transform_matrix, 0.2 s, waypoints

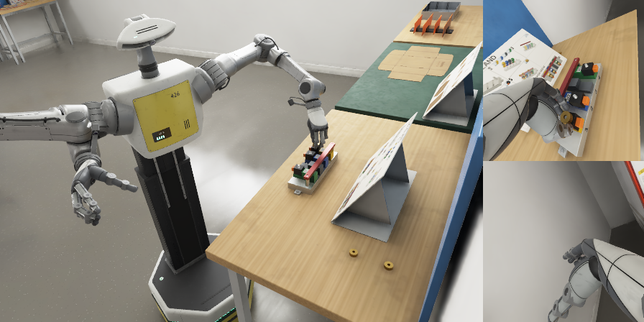R 529 -323 427, 85 42 -31, 48 -86 17, 104, tips 9 -10 133, 25 112 135, 7 113 135, -11 113 131. L 332 533 93, -1 0 -100, -92 38 1, 27, tips 15 -29 134, 26 -72 135, 7 -72 135, -11 -44 71. Base. Camera 1237 -404 935, -70 43 -57, 59 80 -11
right matrix: 0.191 0.483 0.855 0.529 0.295 -0.859 0.419 -0.323 0.936 0.172 -0.306 0.427; gripper: 0.104; thumb: 0.009 -0.010 0.133; index: 0.025 0.112 0.135; middle: 0.007 0.113 0.135; ring: -0.011 0.113 0.131
left matrix: -0.383 -0.924 -0.006 0.332 -0.924 0.383 0.004 0.533 -0.002 0.007 -1.000 0.093; gripper: 0.027; thumb: 0.015 -0.029 0.134; index: 0.026 -0.072 0.135; middle: 0.007 -0.072 0.135; ring: -0.011 -0.044 0.071
base: 0.000 0.000 0.000

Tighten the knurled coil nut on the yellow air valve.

right matrix: 0.190 0.482 0.855 0.530 0.297 -0.858 0.418 -0.324 0.936 0.175 -0.306 0.427
left matrix: -0.370 -0.929 0.001 0.333 -0.929 0.370 0.000 0.533 0.000 -0.001 -1.000 0.093; ring: -0.011 -0.044 0.072
